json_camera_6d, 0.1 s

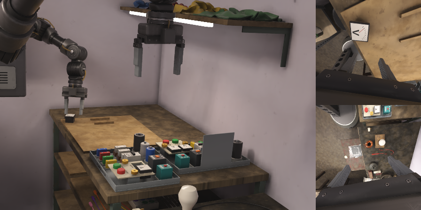R 1 -89 1066, -6 97 25, 84 -8 54, 110. L -405 35 1957, -6 100 -3, 99 6 -12, 62. Camera 628, 7 -97 -25
{"right": {"position": [0.001, -0.089, 1.066], "rotation": [-0.541, -0.244, 0.805, 0.839, -0.084, 0.538], "gripper": 0.110}, "left": {"position": [-0.405, 0.035, 1.957], "rotation": [0.114, 0.034, 0.993, 0.992, 0.057, -0.115], "gripper": 0.062}}

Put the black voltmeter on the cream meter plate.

{"right": {"position": [0.001, -0.089, 1.066], "rotation": [-0.541, -0.243, 0.805, 0.839, -0.084, 0.538], "gripper": 0.110}, "left": {"position": [-0.426, 0.022, 1.998], "rotation": [0.018, 0.055, 0.998, 0.998, 0.062, -0.021], "gripper": 0.062}}
